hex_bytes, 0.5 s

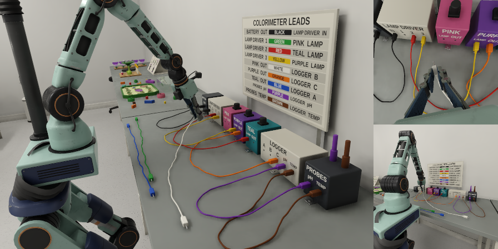R 20 396 1227, 32 91 27, 64 0 -76, 13. Base. Camera 1266, -2 33 94, 100 7 0

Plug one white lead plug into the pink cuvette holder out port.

9A6A2A95165B7F8B8CFFF800800800
